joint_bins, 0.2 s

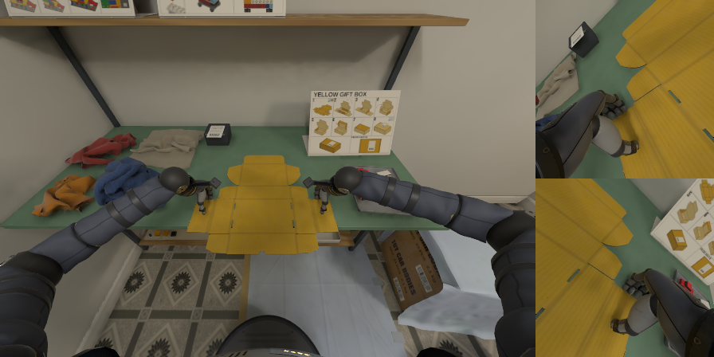R joints 66 50 -83 107 46 -68 64, 537 -199 20, -14 1 -99, 99 0 -14, 59, tips 15 9 124, 21 83 125, 4 84 125, -12 85 122, -28 87 109. L joints 42 48 -52 107 41 -77 48, 535 234 20, -14 -1 -99, -99 0 14, 60, tips 15 -9 124, 21 -85 125, 4 -84 125, -12 -85 122, -27 -87 109. Torso joints 659. Base. Head 0 46. Camera 129 0 573, 70 0 -72, 0 -100 0

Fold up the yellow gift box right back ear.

133 131 132 132 135 124 123 169 128 126 128 128 130 128 128 130 128 128 131 128 128 130 129 131 127 129 136 129 121 132 154 128 128 128 128 128 128 128 128 128 128 128 128 128 128 128 128 128 128 128 128 128
